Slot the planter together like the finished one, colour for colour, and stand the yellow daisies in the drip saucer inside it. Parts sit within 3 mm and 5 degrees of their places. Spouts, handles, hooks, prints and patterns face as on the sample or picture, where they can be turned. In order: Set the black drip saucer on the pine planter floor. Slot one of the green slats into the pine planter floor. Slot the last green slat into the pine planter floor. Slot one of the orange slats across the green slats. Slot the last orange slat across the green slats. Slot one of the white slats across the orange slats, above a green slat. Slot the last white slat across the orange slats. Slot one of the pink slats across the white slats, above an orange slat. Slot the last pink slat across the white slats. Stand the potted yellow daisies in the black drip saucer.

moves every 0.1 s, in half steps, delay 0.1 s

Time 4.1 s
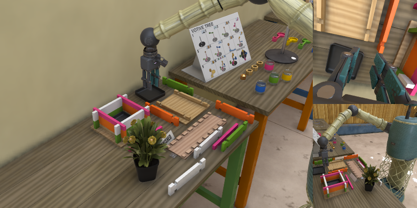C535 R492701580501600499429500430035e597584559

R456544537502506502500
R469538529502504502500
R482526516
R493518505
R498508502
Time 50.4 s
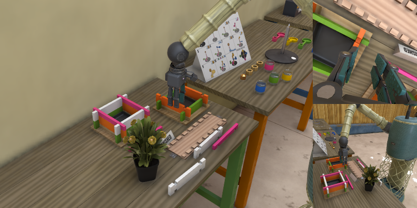C535 R522700543500600501453501412042e613566560

R512502415498464498500e482494484
R511502417500464500500e482494484
R511502417500462500500
R511504417498462500500
R512504415498464500500
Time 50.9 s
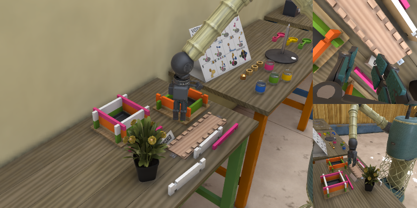C535 R525701520500600501486501401042e608563554

R511504417498464500500e476500477
R511502417498464500500e476502479
R511502419500464500500e474502477
R511502417500464500500
R511502417498462500500
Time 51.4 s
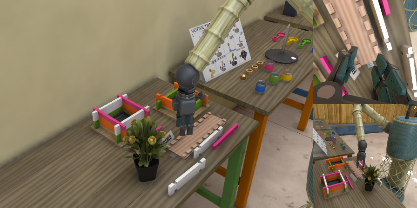C535 R528702497500600501521501402042e600563547

R512502415498462500500
R511504417498464500500e467506470
R511504417500464500500e465510470
R509506421500466500500
R510512427498468500500
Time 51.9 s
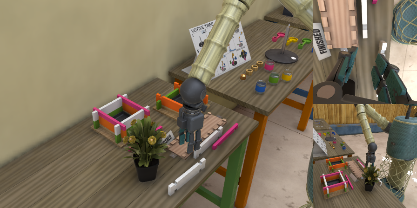C535 R531703474500600500554501416042e591563538

R509516439498474498500
R507520453500480500500
R503520474500488500500
R503518490498494500500
R502510498e497512506
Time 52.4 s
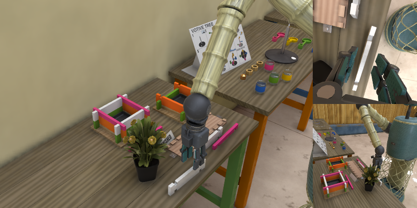C535 R533707460500600501571500430042e583566529

Re500506504
R500500500
hold
R498502500
R491512493
